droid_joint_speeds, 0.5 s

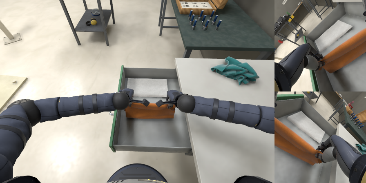R joints 51 49 -87 112 15 -64 80, 492 -175 783, 4 0 -100, 100 3 4, 4, tips 16 31 125, 22 52 126, 3 49 126, -13 47 122, -27 49 110. L joints 53 28 -89 104 16 -72 80, 501 40 783, 3 0 -100, -99 12 -3, 4, tips 16 -34 125, 21 -53 126, 1 -52 126, -13 -47 121, -28 -49 109. Torso joints 706. Base. Head 0 54. Camera 123 0 1408, 59 0 -81, 0 -100 0

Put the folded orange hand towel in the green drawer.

[-0.12, -0.02, -0.08, -0.04, -0.14, 0.06, 0.11, 1.00, 0.000, 0.000, 0.000, 0.000, 0.000, 0.000, 0.000, 0.000, 0.000, 0.000, 0.000, 0.000, 0.000, 0.000, 0.000, -0.14, 0.00, -0.05, -0.03, -0.12, 0.04, 0.07, 1.00, 0.000, 0.000, 0.000, 0.000, 0.000, 0.000, 0.000, 0.000, 0.000, 0.000, 0.000, 0.000, 0.000, 0.000, 0.000, 0.002, 0.000, 0.000, 0.000, 0.00, 0.00]
